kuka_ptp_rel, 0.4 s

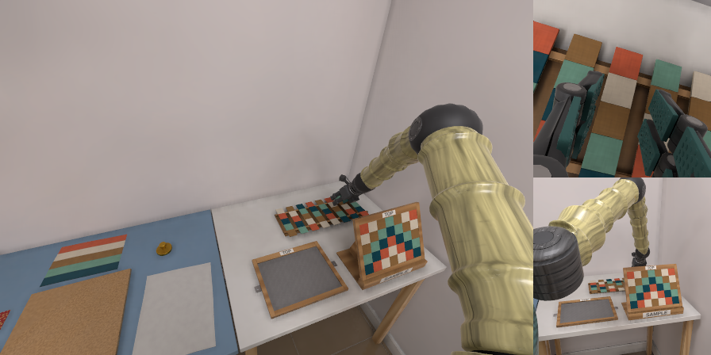R joints 111 17 -1 71 52 -16 98, 996 -404 83, 53 15 -83, 27 -96 0, 45. Torso joints 736. Base. Camera 139 -4 803, 83 -3 -56, -4 -100 0

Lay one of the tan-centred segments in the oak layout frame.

PTP_REL {A1 -2.98, A2 0.04, A3 1.36, A4 -2.36, A5 0.33, A6 0.65, A7 -0.54}
